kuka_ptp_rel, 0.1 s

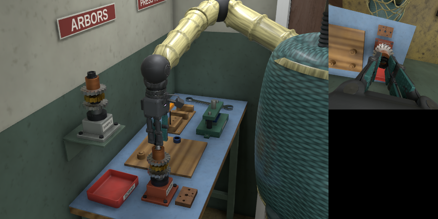R joints 111 2 82 115 106 75 -90, 433 252 232, 0 1 -100, -35 94 1, 21. Torso joints 664. Camera -290 872 774, 67 -61 -42, -68 -73 -3

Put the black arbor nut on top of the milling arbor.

PTP_REL {A1 0.00, A2 -0.13, A3 -0.25, A4 0.14, A5 -0.51, A6 -0.21, A7 0.04}
GRIP(16.6)
